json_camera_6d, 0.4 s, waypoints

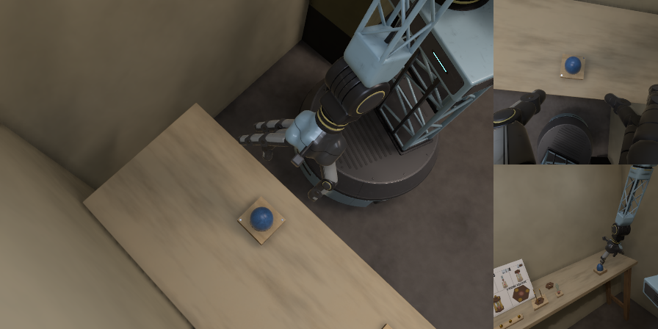R 99 18 926, -31 55 78, -75 -65 16, 109, tips 0 -67 176, 30 124 157, 0 65 178, -30 124 157. Camera 1909, 0 -30 -95
{"arm": {"position": [0.099, 0.018, 0.926], "rotation": [-0.590, 0.529, -0.610, -0.745, -0.647, 0.160], "gripper": 0.109, "thumb": [0.000, -0.067, 0.176], "index": [0.030, 0.124, 0.157], "middle": [0.000, 0.065, 0.178], "ring": [-0.030, 0.124, 0.157]}}

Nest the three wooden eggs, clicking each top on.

{"done": true}
